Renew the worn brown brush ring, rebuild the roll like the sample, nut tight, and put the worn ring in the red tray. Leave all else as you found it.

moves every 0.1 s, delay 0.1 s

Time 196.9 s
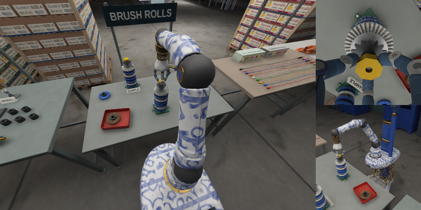C550 R512611394500600500406501465032t500476646i521512646m479511646e529545314 E483550

R500501499499554501500
R500501500500555500500
R499501500500554500500
R499501500500554500500
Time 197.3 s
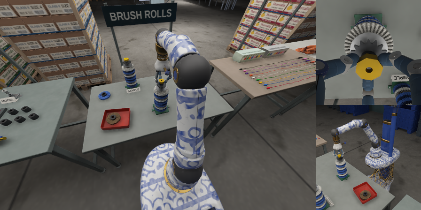C550 R512611394500600500411500546032t500476646i521512646m479511646e527545314 E483550

R499501500500554500500
R499501500500555500500
R499500500500554501500
R499501500500554501500
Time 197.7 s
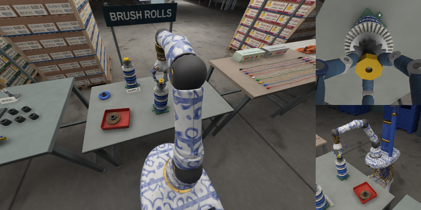C550 R512611393500600500474500597032t500476646i521512646m479511646e524545313 E483550

R499501500500554500500
R499501501500555500500
R500501501500555500500
R500501501500555500500
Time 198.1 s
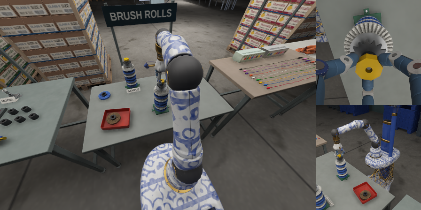C550 R512611393500600500562500578032t500476646i521512646m479511645e521545313 E483550

R500501501500554500500
R500501501500555500500
R500501501500554500500
R500501501500554500500
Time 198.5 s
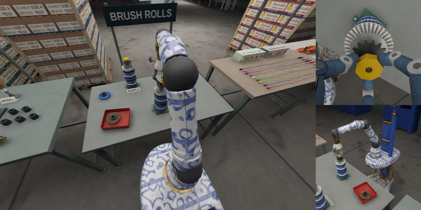C550 R511611393500600500600500506032t500476646i521512646m479511645e518545313 E483550

R500501501500554500500t500516493i482488490m519491490
R501501501500554500500
R501501500500551500500
R501501500500532499500
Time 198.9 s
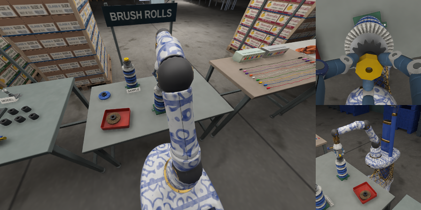C550 R511611393499600500580500440032t500476646i522512646m480512645e516546312 E483550

hold
R501501500500501500500
hold
Rt500512495i485491493m513492494
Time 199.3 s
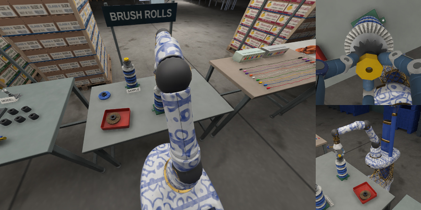C550 R511611393500600500574500433032t500476646i522512646m480512645e515546312 E483550

R501499501500497500500t500504498i495497498m505497498
R501498501500494500500t500499500i501500500m499500500
Rt500499500i501500500m500501500
R501499500500495500500t500499500i502500500m500501500
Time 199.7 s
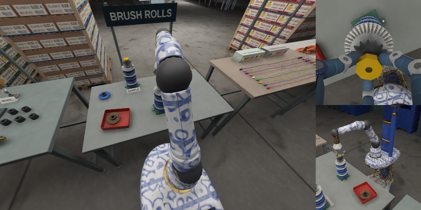C550 R511611394500600500577500437036t500474646i523513646m477512646e515546312 E483550

R501499500500476500500t500498500i502501500m500502500
R501499500500456500500t500495500i504502500m497503500
R501500500500447500500t500495500i504503500m496504500
R500500500500446500500t500496500
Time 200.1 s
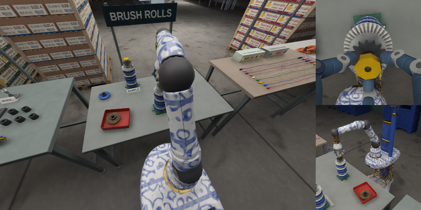C550 R512611394500600500600500497045t500469646i527515646m474516646e517546312 E483550

R499500500500445500500
R500500500500445500500
R500500500500446500500
R500500500500446500500
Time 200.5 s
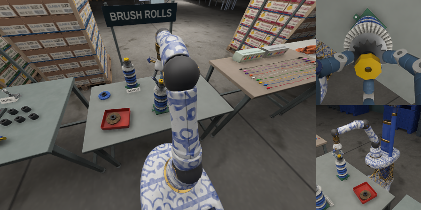C550 R512611394500600500576500565048t500468646i528516646m473517646e520545313 E483550

R500500500500446500500
R500499500500445500500
R500499500500446500500
R500500500500446500500
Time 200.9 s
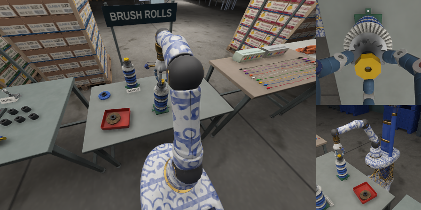C550 R511611394500600500503500600048t500468646i528516646m472517646e523545313 E483550

R500500500500446500500
R500500500500446500500
R501500500500446500500
R500500499500446500500
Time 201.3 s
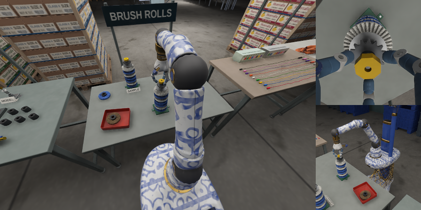C550 R512611394500600500428500570048t500468646i528516646m472517646e526545314 E483550

R500499499500446500500
R500499500500446500500
R500500500500446500500
R500500500500447500500
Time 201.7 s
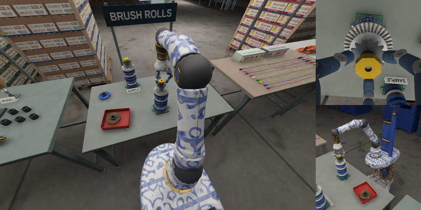C550 R511611393500600500401500484048t500468646i528516646m472517646e529545314 E483550

R500500500500445500500
R500500500500445500500
R500500500500446500500
R500500500501446500500
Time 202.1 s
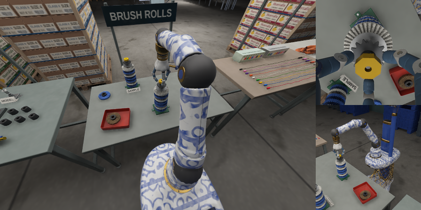C550 R511611393500600499438500422048t500468646i528516646m472517646e531545315 E483550

R500500500501446500500
R500500500500450500500
R500500500500469500500
hold
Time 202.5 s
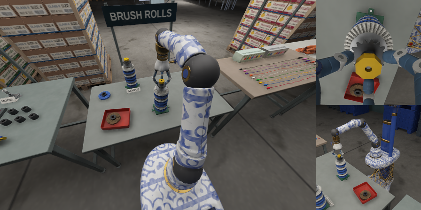C550 R512611394500600500502500400048t500468646i528516646m472517646e534546315 E483550

R500499500500499500500
hold
R500500500
Rt500502500i499499500m501499500
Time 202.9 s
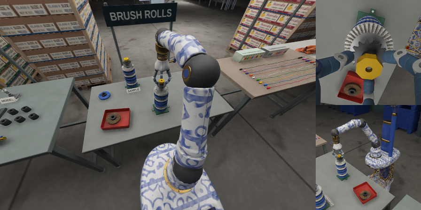C550 R511611394500600500502500400048t500468646i528516646m472517646e534546316 E483550

R500500500500503500500t500508500i494497500m506496500
R500500500500505500500t500511500i491495500m509494500
R500500500500504500500t500511500i491495500m509494500
R500499499500505500500t500501500i499500500m500499500
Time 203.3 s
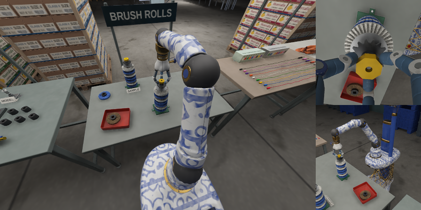C550 R511611394500600500497500400034t500475648i522513647m478513647e534546315 E483550

R500500499500523500500t500507496i492496496m507496496
R500501500500544500500t500514492i484491491m515491491
R500501500500553500500t500517491i480490489m519488489
R500500499500554500500t500516493i481491490
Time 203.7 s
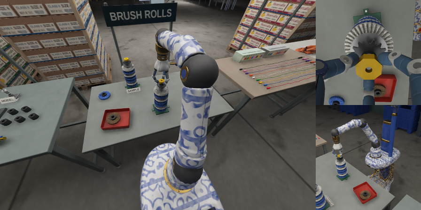C550 R512611394500600500436500423032t500476645i522511645m480513645e532545315 E483550

R500500500500554500500
R500500500500554500500
R499500500500554500500i481492491
R499501500500554500500
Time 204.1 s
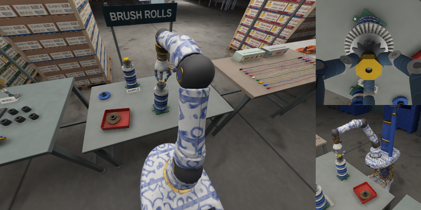C550 R512612394500600500401500486032t500476646i522511645m480513645e529545314 E483550

R500501500500554500500
R500501500500554501500
R500501500500554501500i480493491m517487491
R500501501499554500500
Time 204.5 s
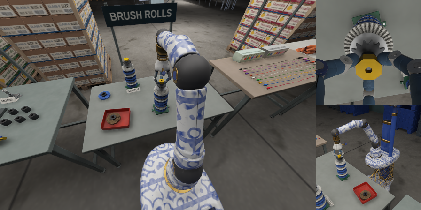C550 R512612393500600500423500563032t500476646i521511645m480513645e526545313 E483550

R500501501499554500500
R500501501500554500500
R500501501500554500500
R500501501500555500500
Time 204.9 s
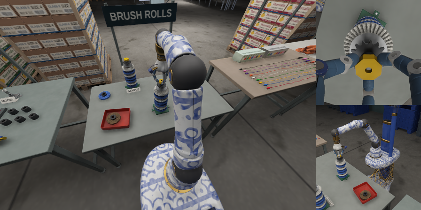C550 R511612394500600500505500600032t500476646i521511645m479512645e523545313 E483550

R500501501500555500500
R500501500500554500500
R501501500500554500500
R501501500500554500500
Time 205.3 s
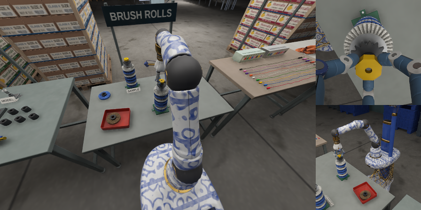C550 R511612393500600500570500572032t500476646i521511645m479512645e521545313 E483550

R501501500500555500500
R501501500500555500500
R501501500500555500500
R501501500500554500500
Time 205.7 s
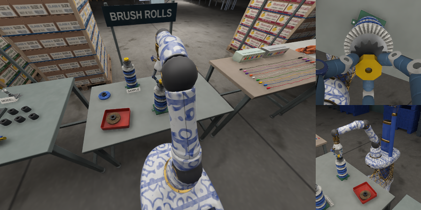C550 R511612394500600500600500496032t500476646i521511645m479512645e518546313 E483550

R501501500500554500500
R500501500500551500500
R500501499500531500500
R500501499500511500500
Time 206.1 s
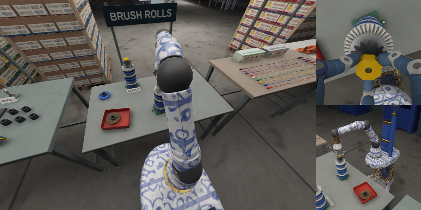C550 R511612394500600500574500433032t500476646i521511645m479512645e515546312 E483550

hold
hold
R500500499500496500500t500512495i485495493m513490493
R500499499500494500500t500504498i495498498m505497498
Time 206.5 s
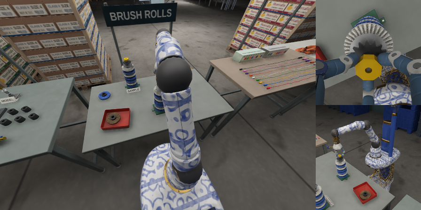C550 R512612394500600500576500435032t500476646i521512645m478512646e515546312 E483550

R500499499500495500500t500499500i501500500m500501500
R500499499500494500500t500499500i501500500m500501500
R500500499500476500500t500499500i501501500m499501500
R500500500500456499500t500499500i501501500m498501500
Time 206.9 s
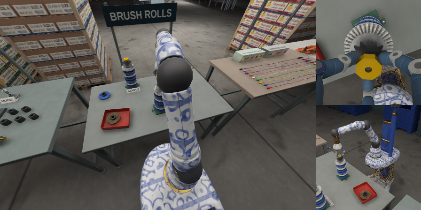C550 R512612393500600500591500458037t500473646i523513646m477513646e516546312 E483550

R500499500500447500500t500496500i504502500m496503500
R500499500500446500500t500495500i504502500m495503500
R500500500500446500500i504502500
R500500500500445500500i502502501m498501501
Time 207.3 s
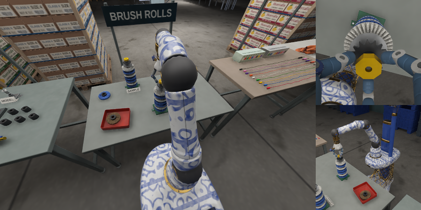C550 R511611393500600500596500528046t500469646i527515646m472516646e519545313 E483550

R500500500500445500500i501501501
R501500500500445500500
R500500500500446500500
R500500500500446500500
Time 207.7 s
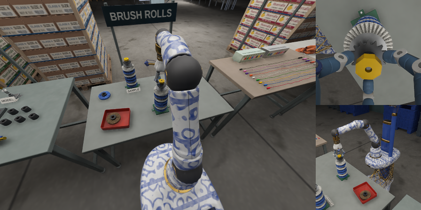C550 R512612393500600500534500594048t500468646i528516647m472516647e522545313 E483550

R500499500500445500500
R500499500500446500500
R500500500500446500500
R500500500500446500500
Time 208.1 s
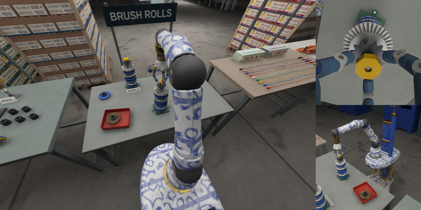C550 R511611394500600500463500593048t500468646i528516647m472516647e525545313 E483550

R500500500500446500500
R500500500500445500500
R500500500500446500500
R500500500500446500500
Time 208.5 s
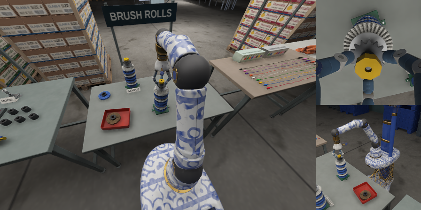C550 R511612394500600500403500525048t500468646i528516647m472516647e528545314 E483550

R500500500500446499500
R500499500500445499500
R500499499500445500500
R500500499500446500500
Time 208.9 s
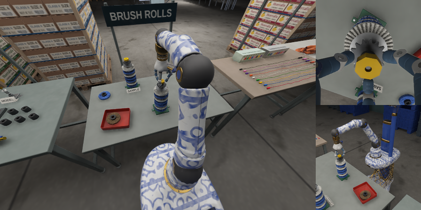C550 R511611393500600500411500454048t500468646i528516647m472516647e530545314 E483550

R500500500500446500500
R500500501500447500500
R501500500500446500500
R500500500500450500500
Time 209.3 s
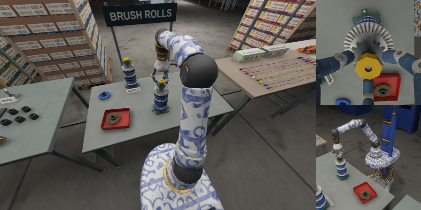C550 R512611393500600500473500404048t500468646i528516647m472516647e533546315 E483550

R500500500500468500500
hold
hold
R500499500500500500500
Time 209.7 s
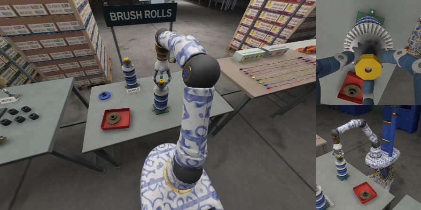C550 R512611394500600500502500400048t500468646i528516647m472516647e534546316 E483550

hold
Rt500502501i498499500m503498500
R499500500500503501500t500507501i493496500m508496500
R500500500500505501500t500511500i490494500m511494500
R500500500500504500500t500506500i495497500m505497500
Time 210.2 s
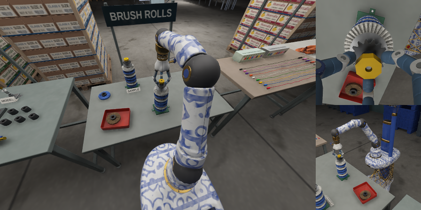C550 R511611394500600500498500400036t500474647i523513647m478513647e534546316 E483550

R500500500500505499500t500508496i490494495m510494495
R500501500500523500500t500516492i479488488m520488488
R500501500500544500500t500522488i472485482m527484482
R500500500500553500500t500522489i471485482m527483482
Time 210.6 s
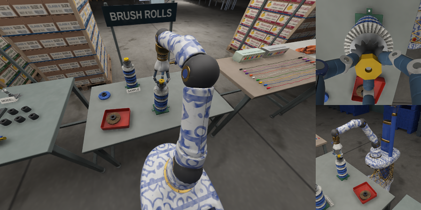C550 R512612394500600500454500411031t500477646i522511646m480512646e533546315 E483550

R500500500500555500500t500525486i468484479m530481478
R500500499500555500500t500527485i465482476m533480475
R500500500500554500500t500528484i464482474m534479474
R500501500500555500500
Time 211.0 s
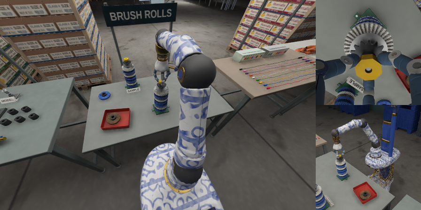C550 R512612394500600500406500465031t500477645i522511646m480512646e530545314 E483550

R499501500500554500500
R499501500499554500500
R500501500499554500500
R500501500500554500500
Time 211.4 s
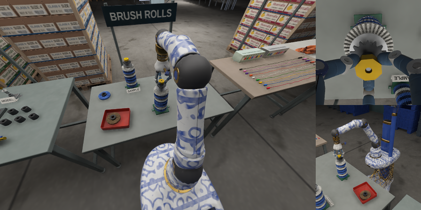C550 R512612393500600500411500545031t500477645i522511645m480512646e527545314 E483550

R499501500500555500500
R500501500500555500500i464483475m534478474
R500501500500554500500
R500501500500555501500
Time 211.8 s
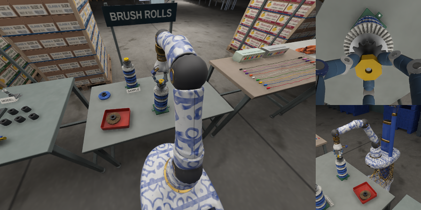C550 R512612393500600500484500599031t500477645i521511645m480512646e524545313 E483550

R500501501500554501500
R500501501500554500500
R500501500500555500500
R500501500500555500500
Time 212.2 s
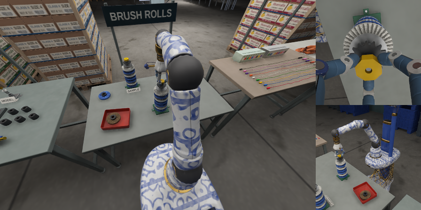C550 R511612393500600500554500584031t500477645i521511645m480512646e522545313 E483550

R500501500500554500500i463484475
R501501500500554501500
R501500500500554501500
R501501500500555500500
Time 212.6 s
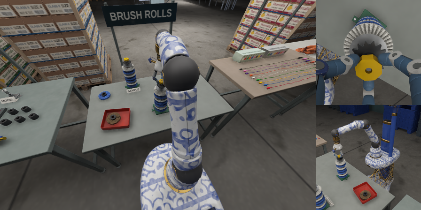C550 R511612394500600500599500517031t500477645i521512645m480512646e519545312 E483550

R501501500500554500500
R501501500500554500500
R500501499500550500500
R500501499500532500500
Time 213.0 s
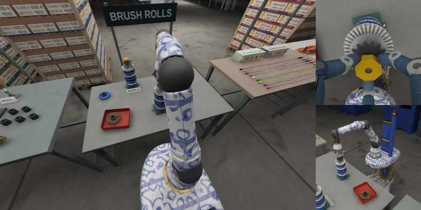C550 R511612394500600500581500441031t500477645i521512645m480512646e516546312 E483550

R500501499500512500500
hold
hold
R500499499500496500500t500521490i471487483m527482482
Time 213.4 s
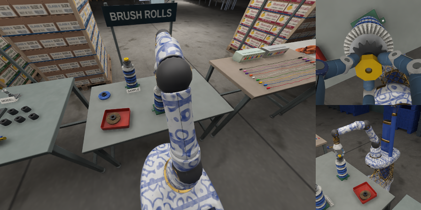C550 R511612394500600500574500433031t500477645i522511645m480512646e515546312 E483550

R500498499500494500500t500507497i489496496m510493496
R500498499500496500500t500499500i501500500m500501500
R500498499500495500500i501500500m500501500
R500499500500479500500t500499500i501500500m500502500
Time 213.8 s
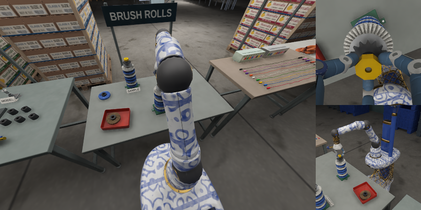C550 R511612393500600500581500442036t500474646i524513646m478513646e516546312 E483550

R500499500500461500500t500499500i501500500m499501500
R500499499500453500500t500496500i504502500m495503500
R500500500500452500500t500494500i504503500m494503500
R500500500500453500500
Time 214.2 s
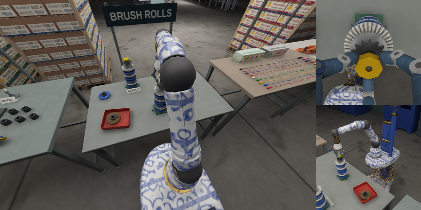C550 R511612393500600500600500498044t500470646i526514646m474515647e518545313 E483550

R500500500500452500500m498501500
R500500500500452500500
R500500500500452500500
R501500500500452500500
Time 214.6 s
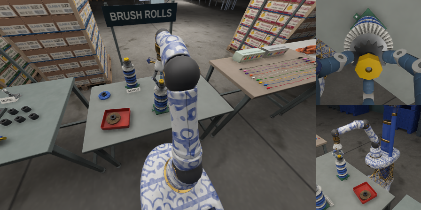C550 R511612393500600500568500573048t500468646i528516646m472516647e521545313 E483550

R500500500500453501500
R500499500500453500500
R500499500500452500500
R500500500500452500500
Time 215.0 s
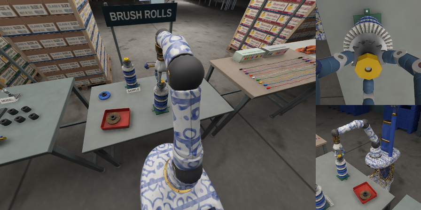C550 R511612394500600500511500599048t500468646i528516646m472516647e523545313 E483550

R500500500500456500500
R500500500500473500500
R500500500500491500500
hold
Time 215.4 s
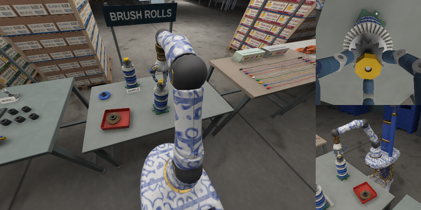C550 R511612394500600500469500595048t500468646i528516646m472516647e525545313 E483550

hold
R500500500500502500500t500504500i496498500m505497500
R500500500500504500500t500510500i491495500m510494500
R500499500500505500500t500511501i490495501m510494500
